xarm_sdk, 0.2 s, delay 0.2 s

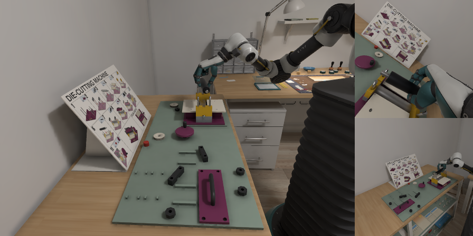R 480 -393 166, 21 -4 -98, 93 -30 21, 25, tips 13 25 124, 25 64 125, 6 65 125, -10 43 56, -22 41 51. Base. Camera 825 481 455, -21 -87 -44, -97 26 -4
arm.set_servo_cartesian([479.6, -392.8, 166.5, 167.8, -1.5, 72.2])
arm.set_gripper_position(223)
arm.move_thumb(13.0, 24.5, 124.0)
arm.move_index(24.8, 63.9, 125.2)
arm.move_middle(5.5, 65.5, 125.0)
arm.move_ring(-10.0, 43.1, 55.9)
arm.move_little(-21.8, 41.5, 51.1)
base.move(0.0, 0.0, 0.0)

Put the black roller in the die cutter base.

arm.set_servo_cartesian([477.6, -392.1, 132.2, 168.0, -1.8, 72.7])
arm.set_gripper_position(90)
arm.move_thumb(20.0, 63.6, 107.0)
arm.move_index(20.3, 43.6, 117.3)
arm.move_middle(5.5, 47.8, 116.2)
arm.move_ring(-10.3, 42.6, 56.1)
arm.move_little(-21.3, 41.0, 51.5)
base.move(0.1, 0.2, 0.0)
